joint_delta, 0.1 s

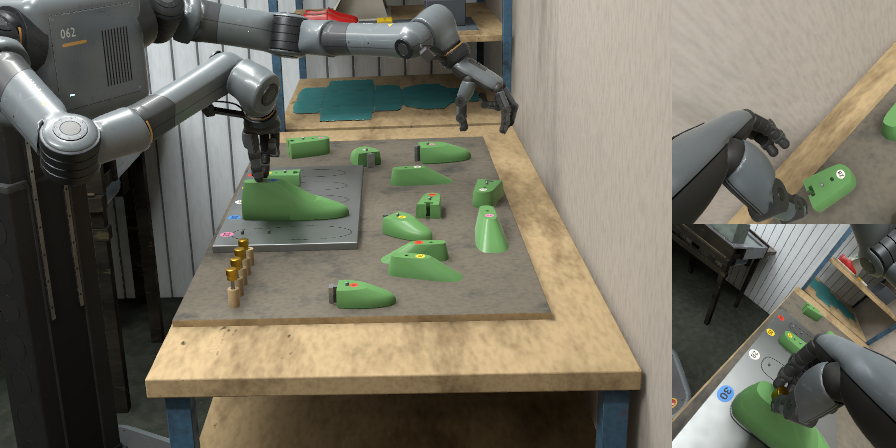R joints 54 24 -58 108 86 -74 -37, 383 138 120, -3 3 -100, -50 86 4, 7, tips 16 35 124, 25 60 126, 6 57 124, -14 43 57. L joints 44 63 -36 75 53 -61 35, 708 464 169, 0 0 -100, -96 -28 0, 64, tips 16 -7 124, 27 -87 125, 6 -87 124, -13 -40 66. Torso joints 716. Base. Camera 1510 -1319 634, -52 79 -32, 84 53 -4

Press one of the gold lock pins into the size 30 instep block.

R501498499499499500501501t500500500i500501500m500501500r500500500 L425559533580467475617502t500501500i500499500m500499500r500500500 B500500500
